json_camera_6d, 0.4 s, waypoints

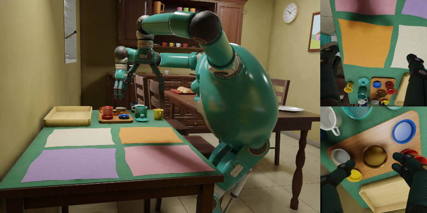R -220 -59 1456, -5 98 19, -11 18 -98, 72, tips 0 -45 145, 12 44 146, -12 44 146. L -64 -81 1045, -4 98 17, -97 0 -24, 126, tips 0 75 145, 12 -74 147, -12 -74 147. Base. Camera 1105, 4 -98 -17
{"right": {"position": [-0.220, -0.059, 1.456], "rotation": [0.993, 0.070, -0.096, -0.107, 0.182, -0.978], "gripper": 0.072, "thumb": [0.000, -0.045, 0.145], "index": [0.012, 0.044, 0.146], "middle": [-0.012, 0.044, 0.146]}, "left": {"position": [-0.064, -0.081, 1.045], "rotation": [0.235, 0.179, -0.955, -0.971, 0.003, -0.238], "gripper": 0.126, "thumb": [0.000, 0.075, 0.145], "index": [0.012, -0.074, 0.147], "middle": [-0.012, -0.074, 0.147]}, "base": [0.000, 0.000, 0.000]}

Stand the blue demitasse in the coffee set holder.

{"right": {"position": [-0.196, -0.067, 1.510], "rotation": [0.831, 0.141, -0.538, -0.555, 0.129, -0.822], "gripper": 0.072, "thumb": [0.000, -0.045, 0.145], "index": [0.012, 0.044, 0.146], "middle": [-0.012, 0.044, 0.146]}, "left": {"position": [-0.064, -0.081, 1.045], "rotation": [0.235, 0.179, -0.956, -0.971, 0.003, -0.238], "gripper": 0.126, "thumb": [0.000, 0.075, 0.145], "index": [0.012, -0.074, 0.147], "middle": [-0.012, -0.074, 0.147]}, "base": [0.000, 0.000, 0.000]}
